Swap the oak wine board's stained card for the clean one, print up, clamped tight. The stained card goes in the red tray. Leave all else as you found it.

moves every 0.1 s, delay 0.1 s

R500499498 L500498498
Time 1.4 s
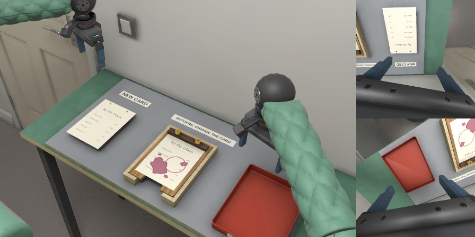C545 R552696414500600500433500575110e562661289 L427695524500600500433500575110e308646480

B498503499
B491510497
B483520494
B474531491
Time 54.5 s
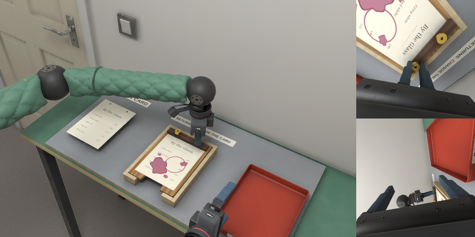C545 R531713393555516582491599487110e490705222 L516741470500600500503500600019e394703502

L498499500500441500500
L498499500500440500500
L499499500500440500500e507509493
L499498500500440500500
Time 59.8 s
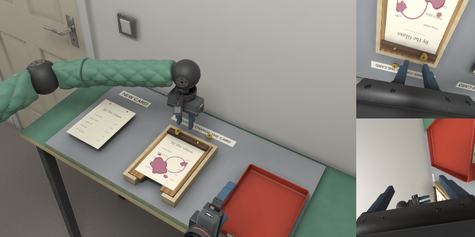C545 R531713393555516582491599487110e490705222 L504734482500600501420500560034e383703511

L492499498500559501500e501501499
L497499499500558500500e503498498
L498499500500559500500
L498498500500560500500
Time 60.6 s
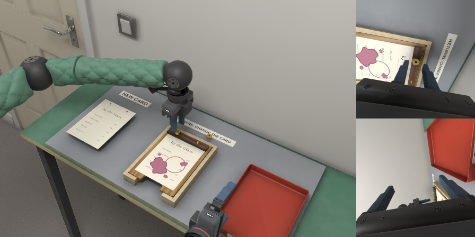C545 R531713393555516582491599487110e490705222 L500735481500600500567500574034e379701513

L498498500500558500500
L498498500500559500500e504500497
L498498500500559500500
L499498500500560500500e504498497
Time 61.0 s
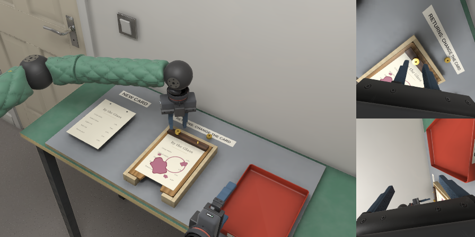C545 R531713393555516582491599487110e490705222 L500734481500600500600500501034e379700513

L499499500500558500500
L499498500500558500500e504500497
L498498500500558500500
L498499500500554500500e505498497
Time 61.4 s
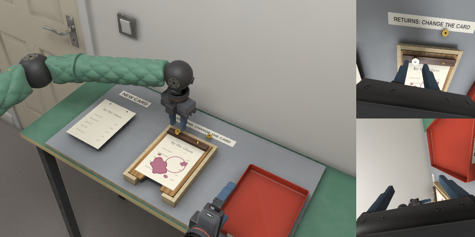C545 R531713393555516582491599487110e490705222 L500734481500600500568501426034e379699513

L498499500499542500500
L499498500499527500500
L499499501500513499500
hold
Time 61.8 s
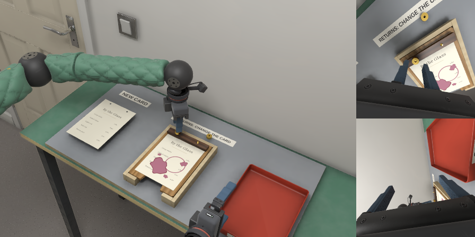C545 R531713393555516582491599487110e490705222 L500734481499600500518500402034e378698513

L498499500
hold
hold
hold
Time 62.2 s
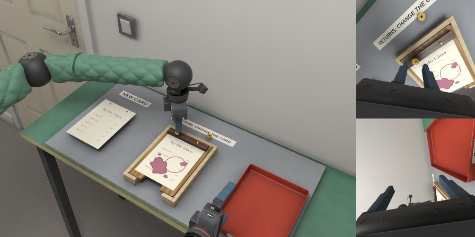C545 R531713393555516582491599487110e490705222 L500734481500600500511500401034e378698514

hold
L499500500
L499503500
L498509500
L498514500
L498515501
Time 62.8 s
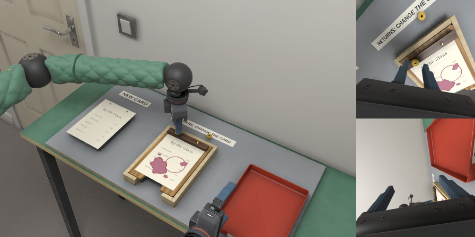C545 R531713393555516582491599487110e490705222 L500736481500600500511500401034e378699514

L498512500
L498506500
L499502500500501500500
hold
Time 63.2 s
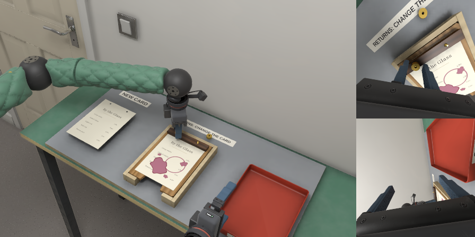C545 R531713393555516582491599487110e490705222 L500742481500600500511500401034e378702514

L499498500500500500466
hold
hold
hold
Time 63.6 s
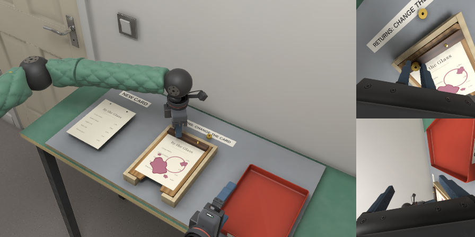C545 R531713393555516582491599487110e490705222 L500742481500600500510500401023e378702514

hold
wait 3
L498499500500489500500
L498499500500476500500
L498499500500460500500e507502496
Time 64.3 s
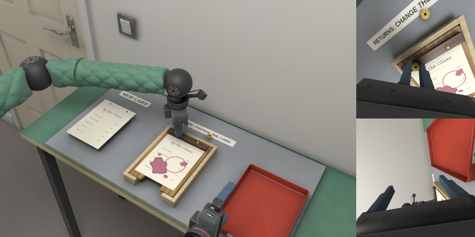C545 R531713393555516582491599487110e490705222 L500742481500600500520500402018e378702514

L498499500500448500500
L498499500500442500500
L499499500500442500500e505507496
L499499500500441500500
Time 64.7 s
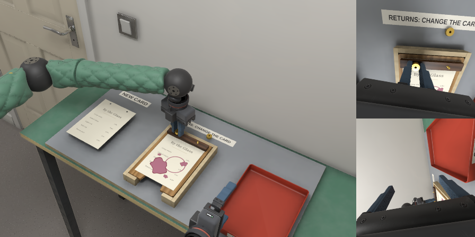C545 R531713393555516582491599487110e490705222 L500742481500600500580500440018e378703514

L499498500500441500500e506503496
L498499500500441500500
L498499500500440500500
L498499500500441500500e506506496
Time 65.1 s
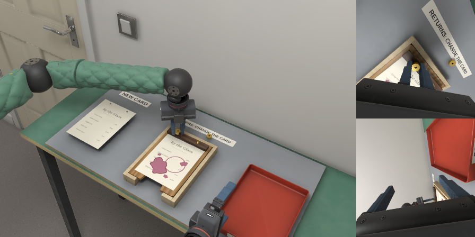C545 R531713393555516582491599487110e490705222 L500742481500600500598500518018e378704513

L499499500500441500500
L499499500500441500500
L498499500500442500500e508508495
L498499500500440500500
